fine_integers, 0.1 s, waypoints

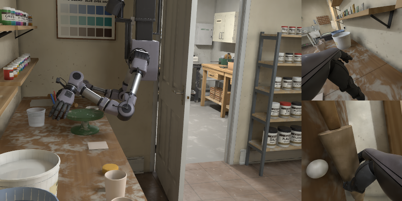R 595 -375 34, 54 -42 -73, 77 60 22, 53, tips 15 14 125, 24 81 126, 5 83 125, -14 79 122, -34 77 110. L 491 539 176, 45 10 -89, 4 -100 -9, 96, tips 15 12 123, 26 -105 124, 5 -106 125, -16 -106 122, -40 -102 103. Base. Camera 205 2080 605, -13 -97 -22, -99 12 4
59536,-37460,3360,11385,21087,-1623,5313,1543,1371,12455,2356,8080,12555,500,8287,12517,-1364,7903,12168,-3424,7652,10963,49060,53942,17629,-29611,-315,-7068,9600,1502,1200,12308,2592,-10546,12442,500,-10623,12529,-1612,-10638,12167,-3973,-10204,10317,0,0,0

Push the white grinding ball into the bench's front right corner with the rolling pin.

58844,-38183,3560,11329,21106,-1617,3900,1835,5377,11249,2163,5855,12156,500,6995,12301,-1377,7438,12074,-3374,7591,10964,49100,53919,17585,-29605,-319,-7072,9600,1500,1195,12310,2592,-10540,12445,500,-10616,12531,-1612,-10636,12167,-3972,-10201,10319,-48,-29,-2
